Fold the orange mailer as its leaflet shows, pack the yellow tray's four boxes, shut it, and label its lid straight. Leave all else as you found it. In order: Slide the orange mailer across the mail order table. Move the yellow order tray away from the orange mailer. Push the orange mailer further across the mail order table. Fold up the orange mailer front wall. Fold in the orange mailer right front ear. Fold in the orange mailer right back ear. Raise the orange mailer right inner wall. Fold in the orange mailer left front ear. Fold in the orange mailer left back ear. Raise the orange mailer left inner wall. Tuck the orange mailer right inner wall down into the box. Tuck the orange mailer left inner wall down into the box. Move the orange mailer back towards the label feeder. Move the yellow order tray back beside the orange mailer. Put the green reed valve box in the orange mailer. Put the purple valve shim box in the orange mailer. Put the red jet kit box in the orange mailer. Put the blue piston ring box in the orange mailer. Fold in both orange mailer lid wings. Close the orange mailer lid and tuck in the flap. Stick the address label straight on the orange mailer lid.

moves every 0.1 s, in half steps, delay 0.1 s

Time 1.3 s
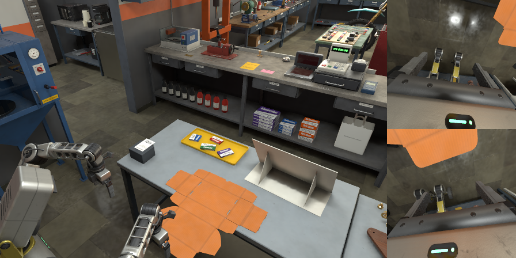C534 R461747395500600500578500437110e446686324 L397723450500600500578500437110e327680464

hold
R500496500 L500496500
R500484500e500484500 L500484500e500484500
R500470500e500468500 L500470500e500468500
R500458500e500458500 L500458500e500460500
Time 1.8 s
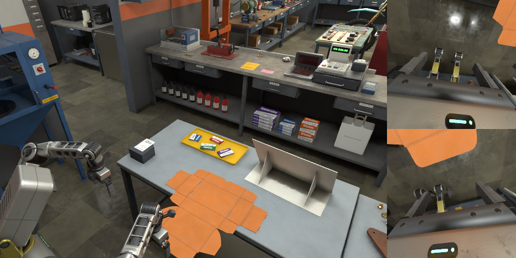C534 R461745395500600500578500437110e446685324 L397720450500600500578500437110e327679464

R500450500e497456500 L500450500e501458499
R500450500e497456500 L500450500e500456497
R500458500e500460500 L500458500e499458499
R500462500e501462501 L500462500e500460500
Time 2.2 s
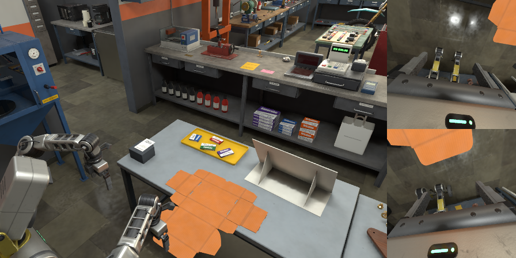C534 R461734395500600500578500437110e446675324 L397710450500600500578500437110e327670463

R500460500e500460500 L500460500e500462500
R500462500e500460500 L500462500e500462500
R500464500e500462500 L500464500e500462500
R500464500e501464501 L500464500e500462500
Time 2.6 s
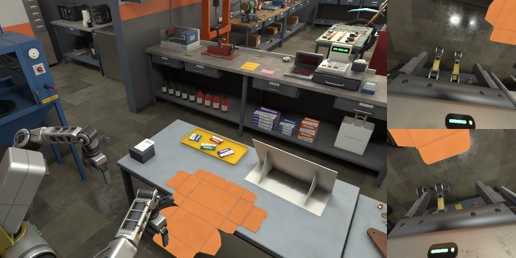C534 R461725395500600500578500437110e446666324 L397701450500600500578500437110e327661463

R500464500e501462499 L500464500e500462500
R500470500e503464500 L500470500e499464504
R500484500e503474500 L500484500e499476504
hold
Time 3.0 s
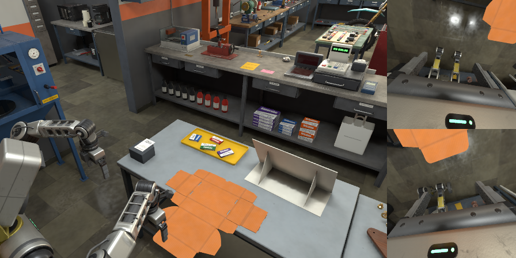C534 R461719395500600500578500437110e446658324 L397694450500600500578500437110e327652463

hold
hold
hold
B501500500
B507500498
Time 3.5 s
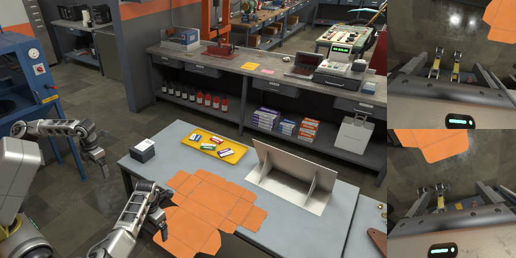C534 R461719395500600500578500437110e446657324 L397694450500600500578500437110e327651464

B517500495
B529500491
B540500488
B550499486
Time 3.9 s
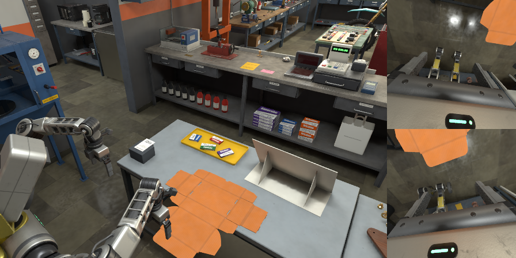C534 R465718398500600500577500436110e450657328 L402694454500600500577500436110e333651469

B557499485
B561499483
B563499481
L500500500 B564499481
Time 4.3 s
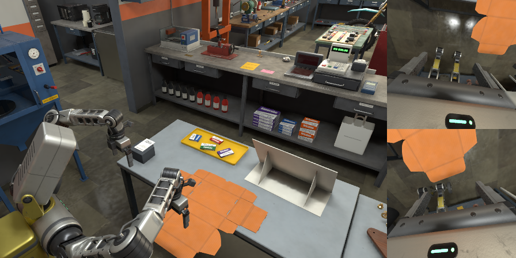C534 R482718411500600500574500432110e464657341 L422694470500600500574500432110e353651488

B563499482
B559499483
B553499485
B545499487
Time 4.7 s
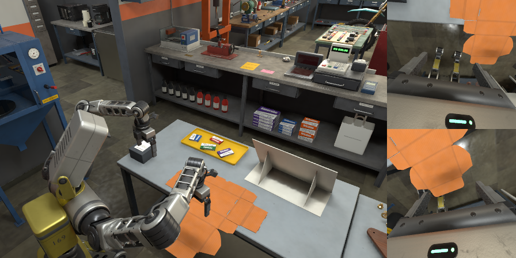C534 R503719424500600500570500428110e480657355 L446694486500600500570500428110e378651508

B535500490
B525500493
B514500496
hold
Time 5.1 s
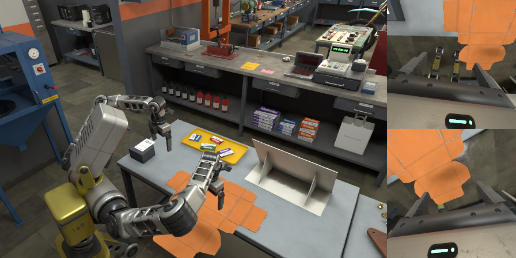C534 R515719431500600500567500426110e490657364 L459694495500600500567500426110e393651519

hold
hold
hold
hold
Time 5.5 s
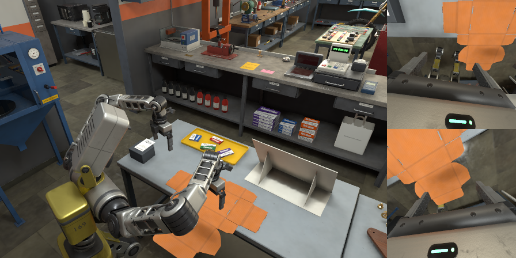C534 R516718431500600500567500426110e491657364 L461694495500600500567500426110e394651520

hold
hold
L501500499
L503502494497498497500
L506506487493494496500
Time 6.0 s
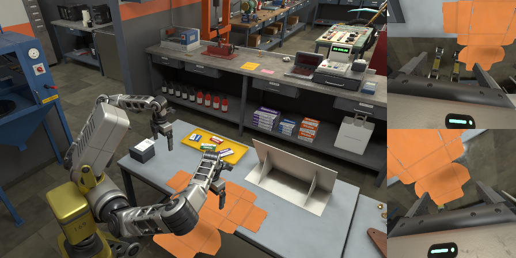C534 R516718431500600500567500426110e491657364 L461694495500600500567500426110e394651520

L510508480488490495500
L514508472486486495500
L517508464481482494500
L518508457477480493500e500506506
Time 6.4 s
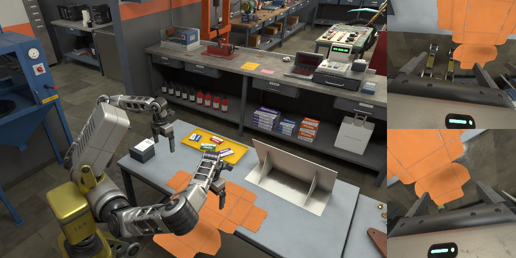C534 R516718431500600500567500426110e491657364 L463695492503600494571493430110e395653521

L520508451471476493500e499506507
L523506445466470493500
L526502439462466495500
L527494435457462499500
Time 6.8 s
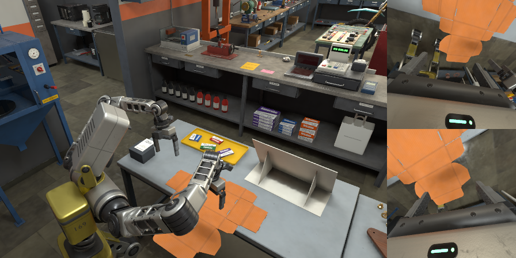C534 R516718431500600500567500426110e491657364 L468697480512596473583475450110e395655523

L528488431452460502500
L528482428446456505500e501516511
L528474431441452511500
L530464435436450517500
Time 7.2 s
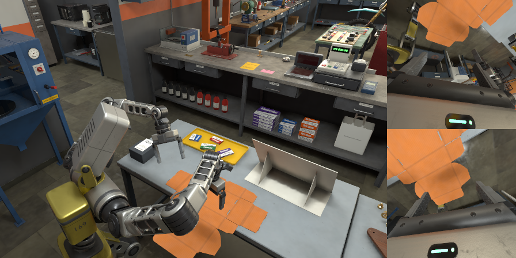C534 R516718431500600500567500426110e491657364 L474695465524581446593465489110e396658525

L531456442430448523500
L532452450426446530500
L534446460421446536500
L537444474417446541500
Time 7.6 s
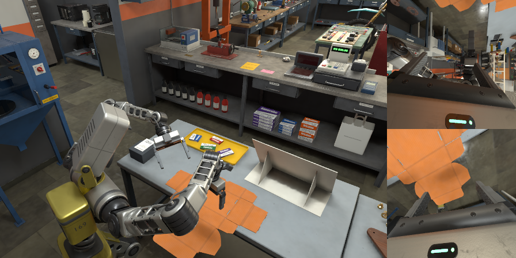C534 R516718431500600500567500426110e491657364 L480687453537556426593485534110e396663528

L539446490414448546500
L540448504409452552500e502532518
L536454517406456555500e504538520
L529460524405462557500e502538518
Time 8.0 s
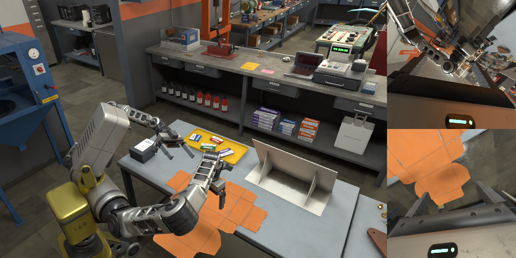C534 R516718431500600500567500426110e491657364 L488675448556521420567545559110e396668531

L522466526404468558500e502538515
L518470527402476560500e503538514
L515474528404482558500
L513480528403486555500
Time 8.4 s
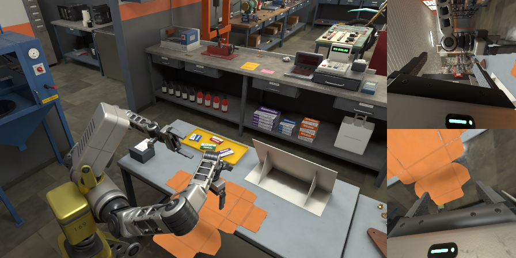C534 R516719431500600500567500426110e491657364 L494667454574495433522596517110e397676535

L513490528403486555500e510538507
L516500530403484555500e510524501
L516512530406482555500e513520498
L514524529408482554500e514520497
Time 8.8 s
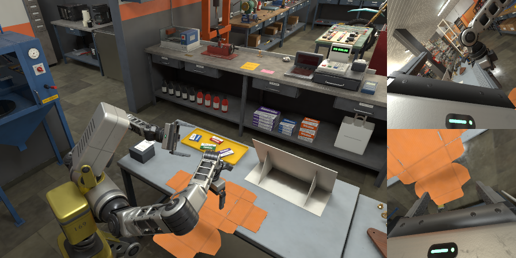C534 R516718431500600500567500426110e491657364 L498663461587486453479576438110e398683536

L510534531409480552500e514522497
L506544529413478551500e515524495
L500550527419476548500e513518495
L494560524423472546500e513518495
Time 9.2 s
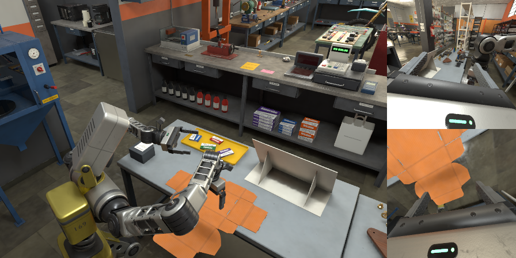C534 R516718431500600500567500426110e491657364 L500671468596498474474507404110e401688536

L490570523429468549500e514516494
L485584522439466550500e514508491
L480598525453462549500e514506491
L473604527470460548500e516502488
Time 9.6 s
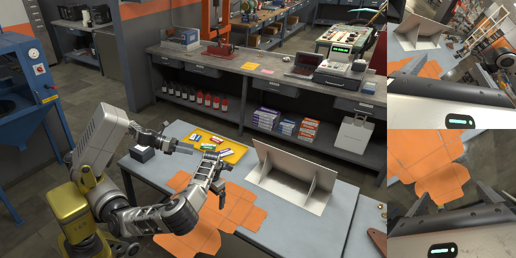C534 R516719431500600500567500426110e491657364 L497686473596525491505451413110e404692534

L467606530487462547500e516498488
L462602533499466545500e515492487
L458594537508468542500e514492488
L455582537514472538500e511492491
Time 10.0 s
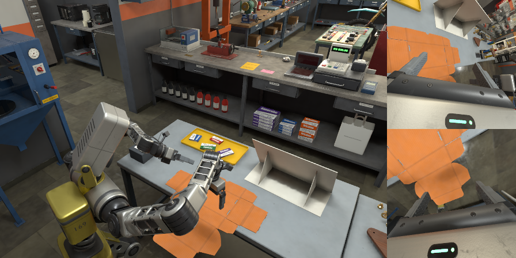C534 R516718431500600500567500426110e491657364 L490709479581557512546449428110e407692532

L455566537517474535500e512490490
L455554535516478530500e511490488
L459542533515480525500e508492491
L463534529515484522500e508492491
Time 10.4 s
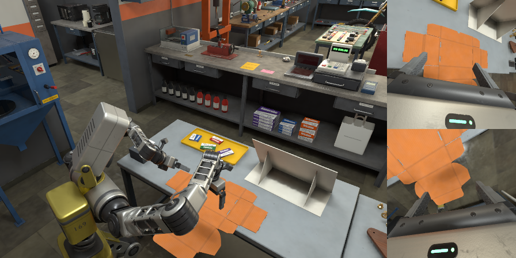C534 R516718431500600500567500426110e491657364 L482723486562572532569470434110e410690530

L468524523512486519500
L475516518509488514500
L482510514508492510500
L489506509506496505500
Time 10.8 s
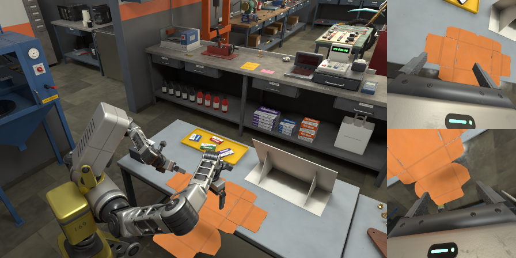C534 R516718431500600500567500426110e491657364 L473731493545576547580489442110e411689529

L494504503
hold
L500500500
hold
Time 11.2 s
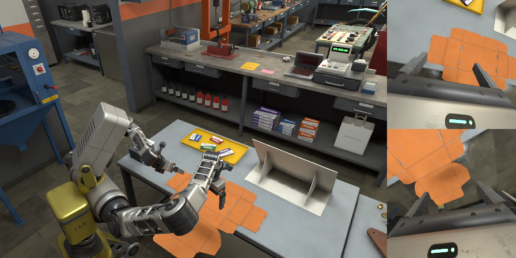C534 R516718431500600500567500426110e491657364 L472732494542576549582492443110e411689528

hold
R501500499
R505500494501502499500
R511500488503504497500
R516500479503508497500
R520498472503510494500e489506474
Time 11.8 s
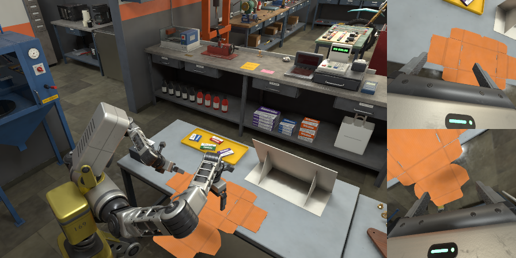C534 R518718429501600501566500424110e491658362 L472732494542576549582492443110e411689528

R525500466504512493500e487508467
R528502460507514493500e488518459
R529506456508514491500e487524455
R529512453508514491500e486532452
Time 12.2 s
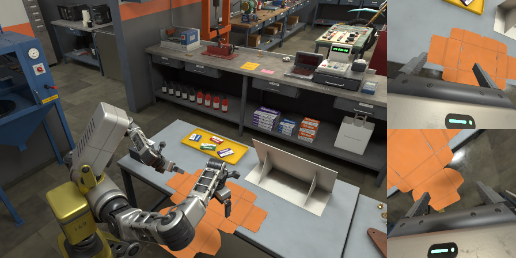C534 R522718423506600504559500419110e488660355 L472731494542576549582492443110e411689528

R529516456510514492500e488538454
R526522459511514494500e489544455
R524528465511514494500e491550457
R520534475513512495500
